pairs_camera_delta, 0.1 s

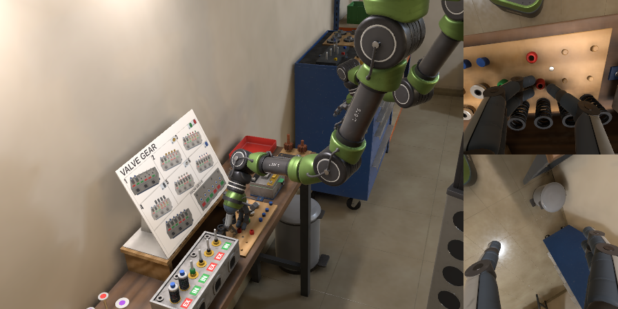R 507 -141 1995, -5 71 70, -69 -53 49, 126, tips 0 -75 146, 12 74 147, -12 74 147. L 20 247 1581, 9 86 51, -61 45 -65, 18, tips 0 18 145, 12 -17 147, -12 -17 147. Base. Camera 1867, -8 -86 -50

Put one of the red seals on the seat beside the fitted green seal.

R: position x=+0 y=+0 z=+0 | L: position x=+1 y=+1 z=+1 rotation rx=+0.1 ry=+0.1 rz=+0.0 grip=-1 thumb thumb_x=+0 thumb_y=-2 thumb_z=+0 index index_x=+0 index_y=+2 index_z=+0 middle middle_x=+0 middle_y=+2 middle_z=+0 | base forward=+0 left=+0 turn_left=+0.0
